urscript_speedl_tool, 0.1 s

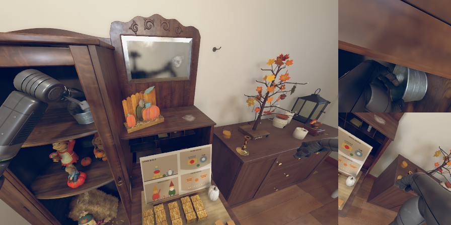R 418 282 203, 0 100 0, -7 0 100, 96, tips 15 -12 123, 21 106 124, 4 106 125, -13 107 122, -28 104 102. L -414 217 465, -48 83 29, -14 25 -96, 28, tips 15 -25 124, 21 -69 126, 4 -68 126, -13 -69 121, -27 -70 109. Base. Camera 768, 0 45 90, 100 0 0

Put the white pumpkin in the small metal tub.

speedl(in_tool([0.000, 0.000, 0.000, 0.00, 0.00, 0.00]), a=5) # right
rq_move(0) # right
set_thumb([0.000, 0.000, 0.000]) # right
set_index([0.000, 0.000, 0.000]) # right
set_middle([0.000, 0.000, 0.000]) # right
set_ring([0.000, 0.000, 0.000]) # right
set_little([0.000, 0.000, 0.000]) # right
speedl(in_tool([0.001, 0.021, -0.019, 0.05, 0.11, 0.05]), a=5) # left
rq_move(174) # left
set_thumb([0.000, 0.017, 0.005]) # left
set_index([0.000, -0.025, 0.000]) # left
set_middle([0.000, -0.032, 0.000]) # left
set_ring([0.000, -0.021, -0.001]) # left
set_little([0.001, -0.036, 0.000]) # left
set_base([0.000, 0.000, 0.00])
